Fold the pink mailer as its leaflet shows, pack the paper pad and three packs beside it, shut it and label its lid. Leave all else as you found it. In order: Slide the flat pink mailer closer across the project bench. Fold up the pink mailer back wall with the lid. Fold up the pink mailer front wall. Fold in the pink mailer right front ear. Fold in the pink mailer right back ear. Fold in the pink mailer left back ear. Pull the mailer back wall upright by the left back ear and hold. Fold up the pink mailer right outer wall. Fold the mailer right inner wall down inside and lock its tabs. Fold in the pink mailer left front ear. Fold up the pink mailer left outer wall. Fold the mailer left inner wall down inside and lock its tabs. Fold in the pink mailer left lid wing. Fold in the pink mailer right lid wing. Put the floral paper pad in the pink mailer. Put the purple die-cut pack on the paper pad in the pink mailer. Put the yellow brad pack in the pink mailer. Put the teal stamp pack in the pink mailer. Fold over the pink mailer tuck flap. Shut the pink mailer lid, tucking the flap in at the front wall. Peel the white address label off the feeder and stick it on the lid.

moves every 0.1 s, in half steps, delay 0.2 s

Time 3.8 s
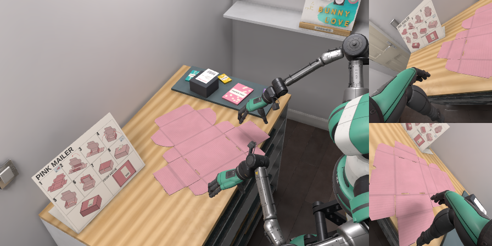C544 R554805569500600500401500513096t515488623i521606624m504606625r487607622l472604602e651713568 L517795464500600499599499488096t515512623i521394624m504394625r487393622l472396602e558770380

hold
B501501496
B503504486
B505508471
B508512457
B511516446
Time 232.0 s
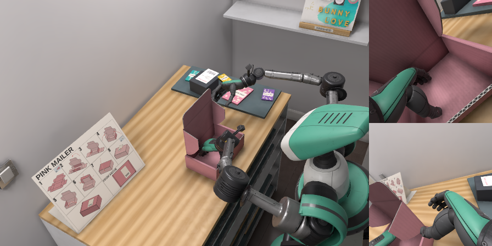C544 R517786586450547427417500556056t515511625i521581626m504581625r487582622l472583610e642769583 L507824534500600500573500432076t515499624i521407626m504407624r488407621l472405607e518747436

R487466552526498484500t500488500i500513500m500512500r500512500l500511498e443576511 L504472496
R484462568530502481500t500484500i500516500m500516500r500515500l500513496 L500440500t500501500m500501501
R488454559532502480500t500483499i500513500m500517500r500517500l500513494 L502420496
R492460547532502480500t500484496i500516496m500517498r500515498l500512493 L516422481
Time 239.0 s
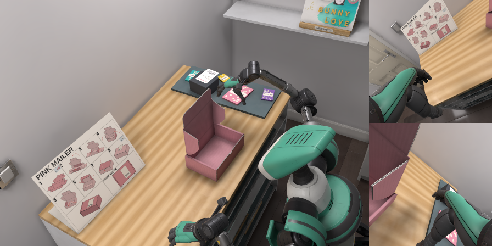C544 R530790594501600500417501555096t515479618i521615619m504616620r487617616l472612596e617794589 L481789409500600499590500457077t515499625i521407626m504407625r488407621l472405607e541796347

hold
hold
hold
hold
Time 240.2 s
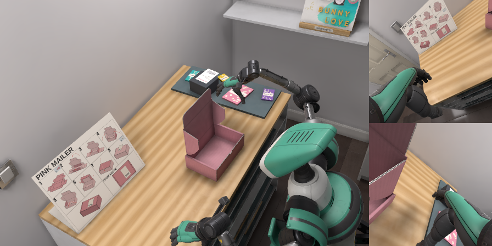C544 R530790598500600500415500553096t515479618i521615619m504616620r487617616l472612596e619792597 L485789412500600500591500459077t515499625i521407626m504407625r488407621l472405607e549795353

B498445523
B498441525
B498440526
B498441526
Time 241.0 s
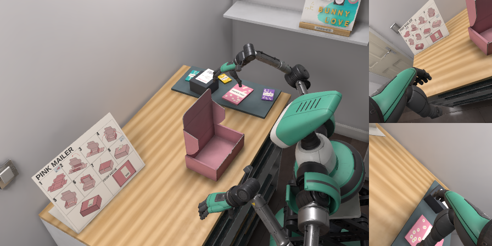C544 R527790629500600500409500540096t515479618i521615619m504616620r487617616l472612596e615792641 L510789439500600499596500472077t515499625i521407626m504407625r488407621l472405607e581795389

B499473512
B499484507
hold
hold
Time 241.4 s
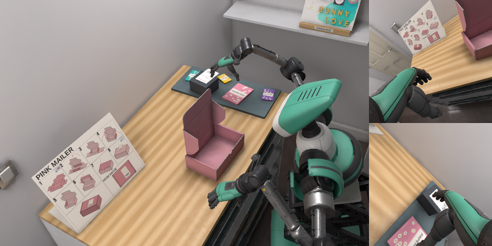C544 R525791639500600500407500536096t515479618i521615619m504616620r487617616l472612596e613792652 L516789448500600499597500477077t515499625i521407626m504407625r488407621l472405607e588795399

hold
hold
L501498503
hold
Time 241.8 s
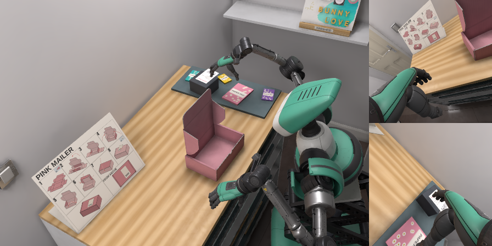C544 R524790638500600500407500536096t515479618i521615619m504616620r487617616l472612596e613792652 L516789447500600500597500477077t515499625i521407626m504407625r488407621l472405607e588795399

hold
R505502498500502500500
R528524498500514500500
R554546496500528500500
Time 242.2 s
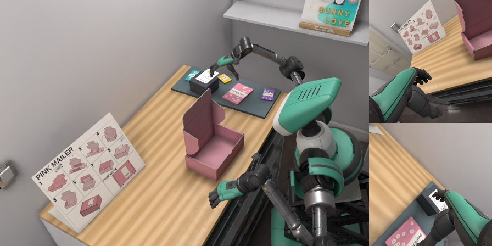C544 R525790638500600500407500536096t515479618i521615619m504616620r487617616l472612596e614792652 L516789447500600500597500477077t515499625i521407626m504407625r488407621l472405607e588795399

R567554496500534500500
R566556498500534500500
R553556502500528500500
R537558507500520500500
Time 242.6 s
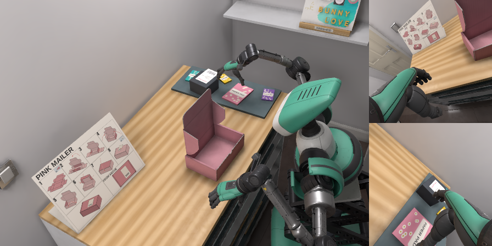C544 R536800638499600500416499554096t515479618i521615619m504616620r487617616l472612596e628795653 L516789447500600500597500477077t515499625i521407626m504407625r488407621l472405607e588795399

R517558515500510500500
R503556520
R500534513
R500512504
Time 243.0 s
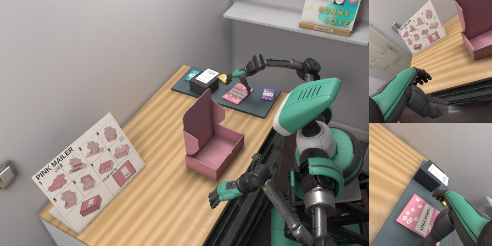C544 R542813640499600501424499565096t515479618i521615619m504616620r487617616l472612596e638797651 L516789447500600500597500477077t515499625i521407626m504407625r488407621l472405607e588795399

R500500500500502500500
hold
hold
hold
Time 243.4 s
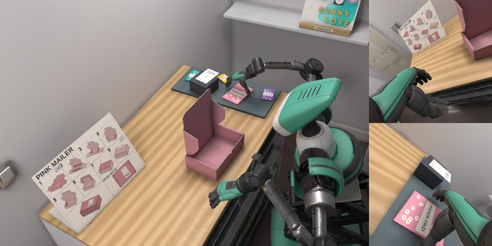C544 R542816641499600501424499565096t515479618i521615619m504616620r487617616l472612596e639797651 L516789447500600500597500477077t515499625i521407626m504407625r488407621l472405607e588795399

hold
hold
R502498501
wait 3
R500502500
R499506502
R499508502
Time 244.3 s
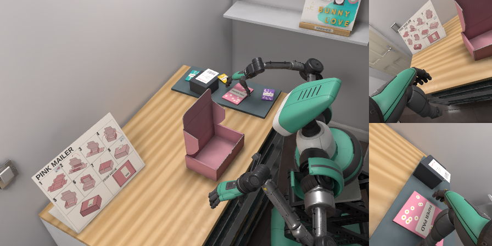C544 R542816641499600501424499565096t515479618i521615619m504616620r487617616l472612596e639797651 L516789447500600500597500477077t515499625i521407626m504407625r488407621l472405607e588795399

R500508500498498499500
R500510500
R502510501
R502510501
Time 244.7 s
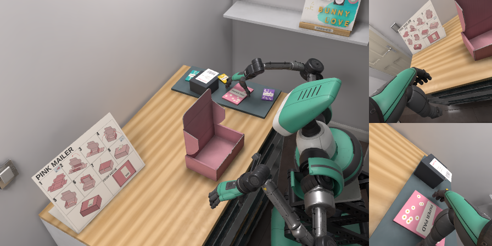C544 R542818642500600500423500564096t515479618i521615619m504616620r487617616l472612596e640797651 L516789447500600500597500477077t515499625i521407626m504407625r488407621l472405607e588795399

R500510500
R500510500
R500510500
R500510500
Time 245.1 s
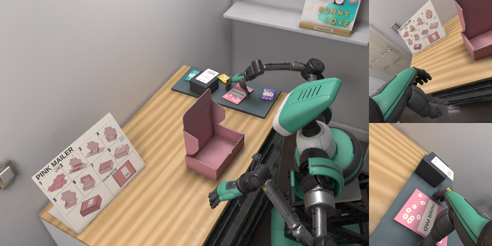C544 R542820642500600500423500564096t515479618i521615619m504616620r487617616l472612596e641797650 L516789447500600500597500477077t515499625i521407626m504407625r488407621l472405607e588795399

R500510500
R500510500
R501512498
R500498500
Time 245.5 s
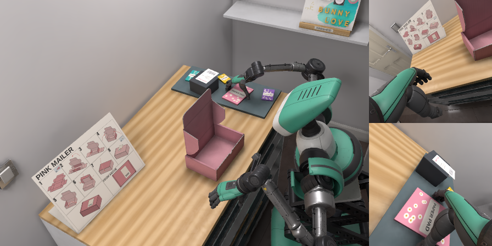C544 R542822642499600501424499564096t515479618i521615619m504616620r487617616l472612596e642797650 L516789447500600500597500477077t515499625i521407626m504407625r488407621l472405607e588795399

hold
hold
hold
hold
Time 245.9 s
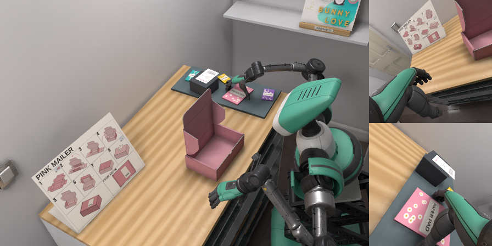C544 R542822642499600500424499564096t515479618i521615619m504616620r487617616l472612596e642797650 L516789448500600499597500477077t515499625i521407626m504407625r488407621l472405607e588795399

hold
Rt500504503i500496503m500495503r500496503l500490507
Rt500510506i500490506m500490506r500490506l500486509
Rt500511505i500487506m500487505r500488505l500487508
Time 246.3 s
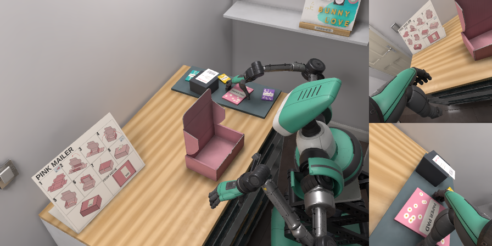C544 R542822642499600500424499564096t515479618i521614619m504616620r487616616l472610599e641797650 L516789447500600500597500477077t515499625i521407626m504407625r488407621l472405607e588795399

Rt500512504i500485504m500485504r500487503
Rt500511502i500492502m500485502r500489501
Rt500499500i500503499m500488501r500495500
Rr500501500
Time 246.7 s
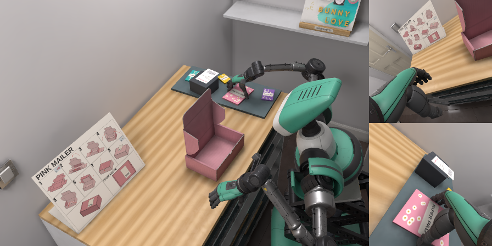C544 R542821642498600501424498564096t515487622i521602625m504606624r487600622l473597606e641797650 L516789447500600500597500477077t515499625i521407626m504407625r488407621l472405607e589795399

Ri500503499
Rm500492501
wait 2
Rm500492501
Rt500510503i500496501m500495501r500499500
Rt500521505i500491503m500493502r500497500
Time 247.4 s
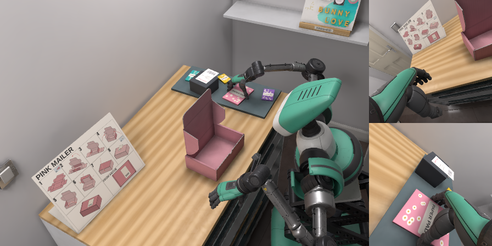C544 R542821642498600501423498564096t515485622i521604625m504602624r487602622l473597606e642797650 L516789447500600500597500477077t515499625i521407626m504407625r488407621l472405607e588795399

Rt501530505i499486503m500490502r501496501
R503508499m500489501r501496501
Rm500488501r500495501
R503506499t500526504i500486503
R500504500
R500502500
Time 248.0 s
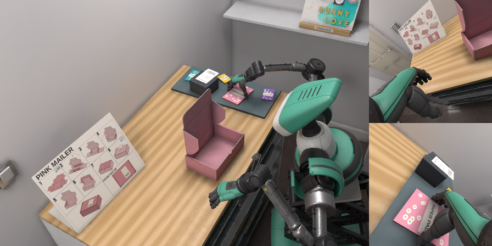C544 R542821642499600501423498564096t515489623i521603625m504602624r487602622l473597606e642797650 L516789447500600500597500477077t515499625i521407626m504407625r488407621l472405607e589795399

hold
R503500499
hold
hold
R500500500
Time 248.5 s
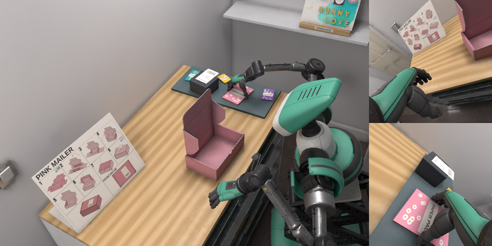C544 R542821642499600501423499564096t515489623i521603625m503602625r487602622l473597606e641797650 L516789447500600500597500477077t515499625i521407626m504407625r488407621l472405607e588795399

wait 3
Rt499525504i500486503m501489501r501495501
hold
hold
R500480500
R500458496
R503444477
R506442452500498500500
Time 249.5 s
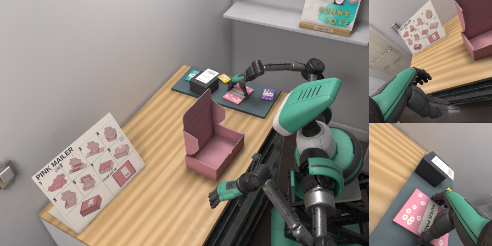C544 R542816641499600500423499564096t515488623i521602625m504601625r488601622l473597606e639796651 L516789448500600499597500477077t515499625i521407626m504407625r488407621l472405607e588795399

R508444430502496501500
R508446419500496500500
R508452412501496498500
R508458408501496498500
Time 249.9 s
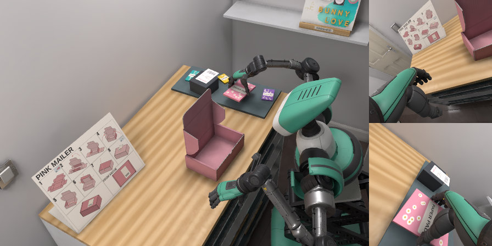C544 R544806630499600500422499563096t515488623i521602625m504601625r488601622l473597606e629795653 L516789447500600499597500477077t515499625i521407626m504407625r488407621l472405607e588795399

R508470408500496500500
R508482408498494499500e430470492 Le500500500
R510490404498494499500e442450486 Le500500500
R512490401e446436479
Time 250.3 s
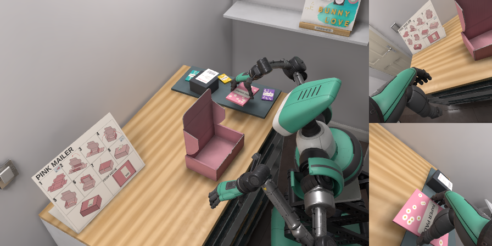C544 R545798610499600501420499561096t515488623i521602625m504601625r488601622l473597606e612791652 L516789447500600499597500477077t515499625i521407626m504407625r488407621l472405607e588795399

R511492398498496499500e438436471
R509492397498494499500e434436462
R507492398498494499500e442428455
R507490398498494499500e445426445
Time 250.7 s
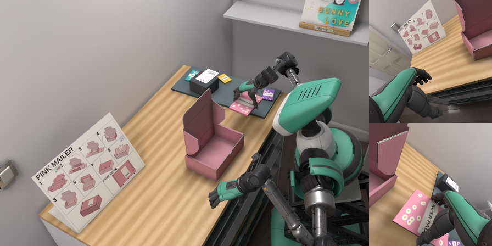C544 R548796585499600501418499557096t515488623i521602625m504601625r488601622l473597606e598777646 L516789447500600499597500477077t515499625i521407626m504407625r488407621l472405607e588795399

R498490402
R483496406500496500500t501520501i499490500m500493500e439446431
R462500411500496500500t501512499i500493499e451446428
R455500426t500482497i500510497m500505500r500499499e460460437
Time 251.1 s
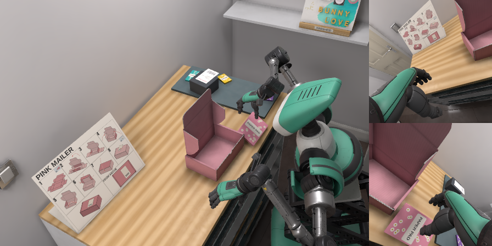C544 R548794566499600501417499555062t515513627i521589628m504591626r488597623l473597606e585763632 L516789447500600499597500477077t515499625i521407626m504407625r488407621l472405607e588795399

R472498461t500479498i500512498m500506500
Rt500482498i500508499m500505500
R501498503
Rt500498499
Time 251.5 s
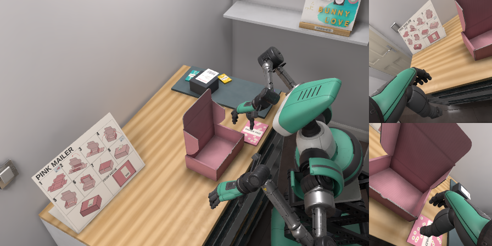C544 R541795553500600501416499554077t515502626i521595626m504594626r488596622l473597606e580757623 L516789447500600500597500477077t515499625i521407626m504407625r488407621l472405607e588795399

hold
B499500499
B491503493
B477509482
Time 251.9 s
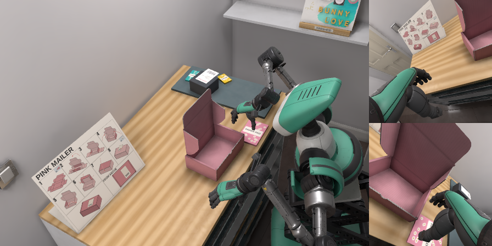C544 R541795554499600501416499554081t515499624i521595626m504594626r488596622l473597606e580757624 L516789447500600500597500477077t515499625i521407626m504407625r488407621l472405607e588795399

B464515471
B457518465
B458518466
B467514473
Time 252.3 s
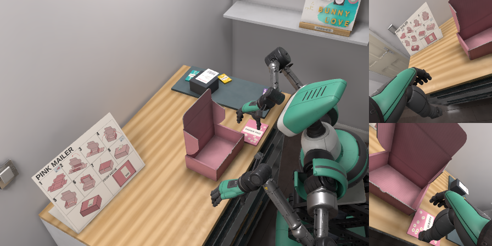C544 R553795554499600500419499559081t515499624i521595626m504594626r488596622l473597606e601757620 L522789449500600499596499471077t515499625i521407626m504407625r488407621l472405607e592795396

B483507485
hold
hold
hold
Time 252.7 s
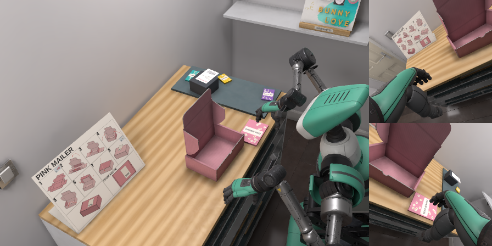C544 R568794552499600501423498564081t515499624i521595626m504594626r488596622l473597606e614757617 L529789450500600500593500464077t515499625i521407626m504407625r488407621l472405607e594795393

hold
hold
hold
hold
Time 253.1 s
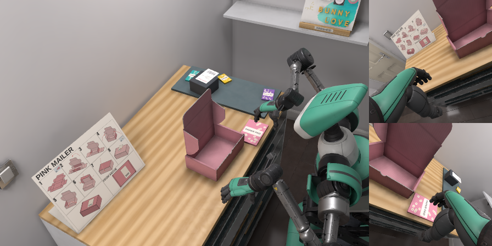C544 R566794553499600501423499564081t515499624i521595626m504594626r488596622l473597606e614757617 L528789451500600499593500464077t515499625i521407626m504407625r488407621l472405607e593795393

hold
hold
R499500502t500499500i500501500m500502500r500501500
R489510517500494500500t500494500i500507500m500507500r500506500l500505498
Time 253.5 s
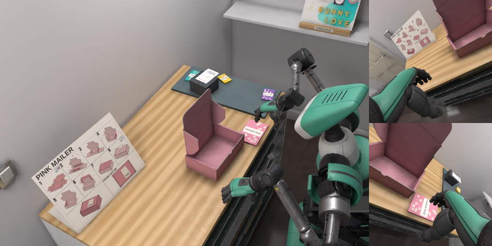C544 R566795553499600501423499564081t515499624i521595626m504594626r488596622l473597606e614757617 L528789451500600499593500464077t515499625i521407626m504407625r488407621l472405607e593795393

R478520534500490500500t500489498i500512498m500512499r500511500l500507496
R473524545500488500500t500485495i500514494m500516496r500516496l499513492
R473524545500488500500t500488495i500510495
R475526541500488500500i500506496l499509494
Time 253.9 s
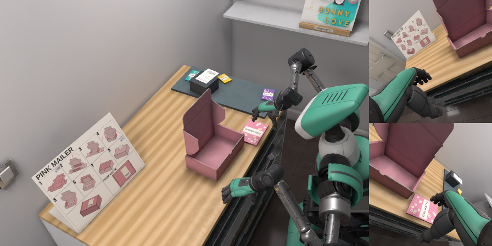C544 R563797558499600501420499560096t515490623i521605625m504604625r488605622l473600604e616763622 L528789451500600500593500464077t515499625i521407626m504407625r488407621l472405607e593795393

R476526539499488502500i500505497l500504497
R478530534499490502500l500503498
R483536525500494500500i501504497
R488544514500496500500i501504497e507520513
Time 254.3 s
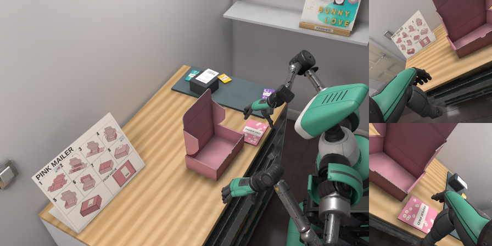C544 R557803567499600500415499553096t515481619i520609623m504613622r488614618l472609599e620770629 L528789451500600500593500464077t515499625i521407626m504407625r488407621l472405607e593795393

R494550508i500504497e504518509
R497552505i500504497e501518507
R498550504i500504497e499516506
R497532501i500504497
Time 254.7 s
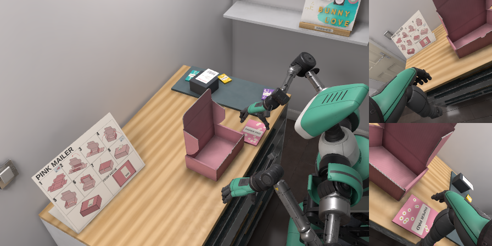C544 R555813570500600500414499550096t515480619i521609623m504613622r488614618l472611597e621774631 L528789451500600500593500464077t515499625i521407626m504407625r488407621l472405607e594795393

R500510500i500504497
hold
Ri501504497
Ri501504497
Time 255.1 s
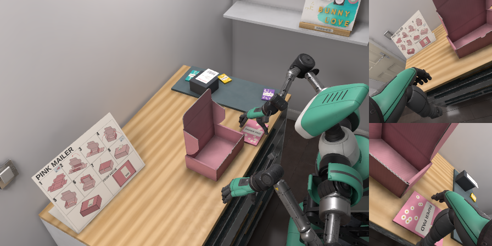C544 R554819570499600500414499551096t515480619i520609623m504613622r488614618l472611597e621776632 L528789451500600499593500464077t515499625i521407626m504407625r488407621l472405607e594795393

hold
R500502500i500504497
R500506500i500504497
R499508502i500504497
R499508502i500504497
R500510500i500504497
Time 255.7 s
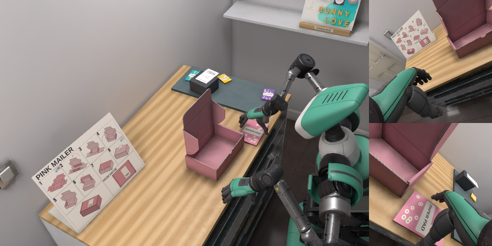C544 R554820570499600501414499551096t515480619i521609623m504613622r488614618l472611597e621776632 L528789451500600499593500464077t515499625i521407626m504407625r488407621l472405607e594795393

R500510500i500504497
R499508502
R499508502
R500510500
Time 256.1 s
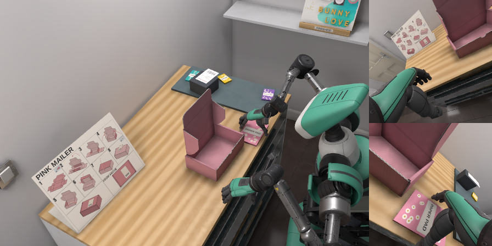C544 R554822571499600500414499551096t515480619i521609623m504613622r488614618l472611597e621777632 L528789451500600499593500464077t515499625i521407626m504407625r488407621l472405607e594795393

R500512500
R500510500
R502510501
R503510499
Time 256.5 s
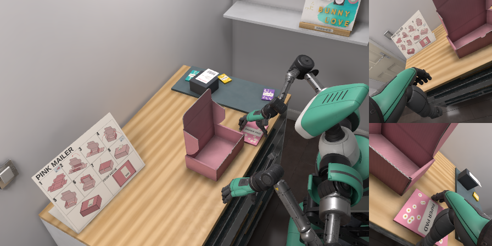C544 R554825571499600500414499551096t515480619i521609623m504613622r488614618l472611597e620778632 L528789451500600499593500464077t515499625i521407626m504407625r488407621l472405607e594795393

R500500500i501504497
R500498500i501505496
Ri501506495
Ri500502498
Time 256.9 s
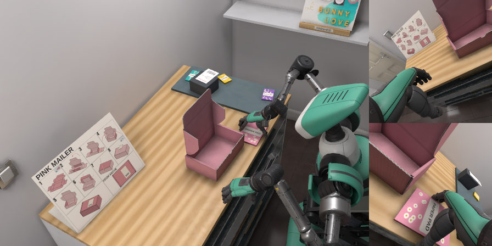C544 R554825571499600501414499551096t515480619i521612622m504613621r488614618l472611597e620779633 L528789451500600499593500464077t515499625i521407626m504407625r488407621l472405607e594795393

hold
Ri500498501
Rt500502501m500498501r500499501l500496503
Rt500508504i500494504m500493504r500493504l500489507
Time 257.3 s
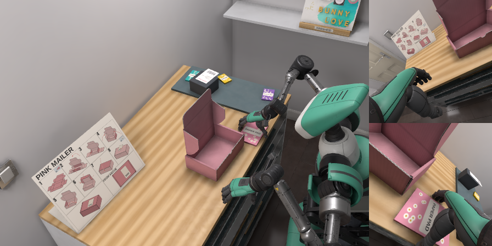C544 R554825571499600501414499551096t515480619i521614620m504614621r488614618l472611597e620779633 L528789451500600499593500464077t515499625i521407626m504407625r488407621l472405607e594795393

Rt500512505i500490505m500487504r500488504l500486508
Rt500511504i500488505m500486503r500487502
Rt500510502i500488502m500486502r500489500l500496502
Rt500497499i500503499r500501500
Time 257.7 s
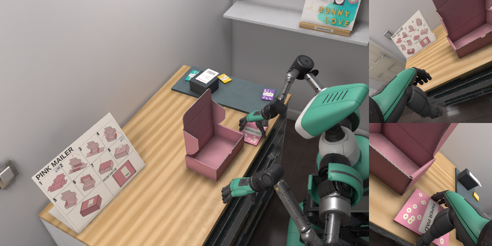C544 R554825571498600501414498551096t515489623i521605624m504607624r488603621l472598605e620778632 L528789451500600499593500464077t515499625i521407626m504407625r488407621l472405607e594795393

Rm500493501l500499501
Rm500493501
Ri500502499
Rm500493501
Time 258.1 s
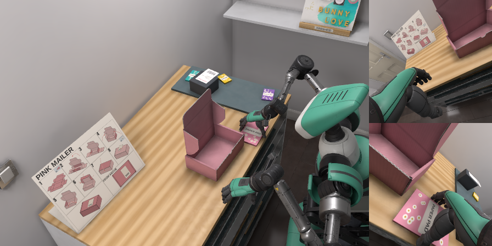C544 R554824571498600501414498551096t515486622i521608623m504604624r488604621l472597606e620778632 L528789451500600499593500464077t515499625i521407626m504407625r488407621l472405607e594795393

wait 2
Rm500493501
Rt500515504i500496501m500496501r500499500l500503498
Rt500525505i499491503m500493501r500497501
Rt501533503i499487503m500490501r500496501
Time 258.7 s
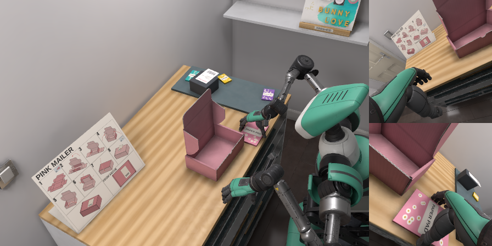C544 R554824571498600501414498551096t515486622i521608623m504603624r488604621l472596607e620778632 L528789451500600499593500464077t515499625i521407626m504407625r488407621l472405607e594795393

Rt501531503m500487501r500495501
Rm500486501
R499502502t500529502i500489503
hold
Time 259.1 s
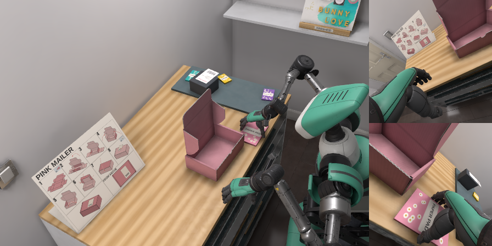C544 R554824571499600501414498550096t515492624i521605624m504604624r487604621l473596607e620778632 L528789450500600500593500464077t515499625i521407626m504407625r488407621l472405607e594795393

R502502501
R502500501
Rt498528502i500488503r500494501
hold
R500498500
hold
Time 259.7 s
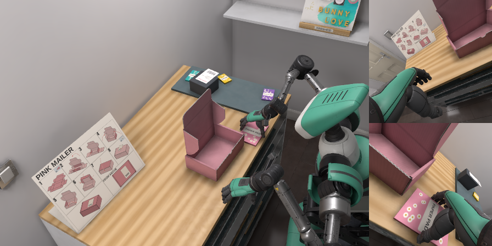C544 R554824571499600501414499551096t516492624i521605624m504604625r487604621l473596607e621778633 L528789451500600499593500464077t515499625i521407626m504407625r488407621l472405607e594795393

hold
R500500500
hold
R500486500t497528502m501486501r501494501
R502468501
R502448501
R502434501
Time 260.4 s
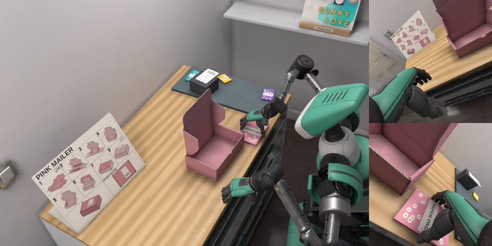C544 R554821571499600501414499551096t515492624i521605624m504604625r488604621l473596606e621777632 L528789451500600499593500464077t515499625i521407626m504407625r488407621l472405607e594795393

R500424500
R498422499e504468488
R495426493e497464483
R489434486500502500500
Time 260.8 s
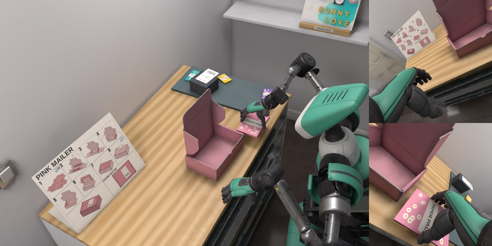C544 R554804571499600500414499551096t515492624i521604624m504604625r488603621l473596606e622772631 L528789451500600499593500464077t515499625i521407626m504407625r488407621l472405607e594795393

R477454466
R460478446502502501500
R449492432
R447496428500502500500e440474436
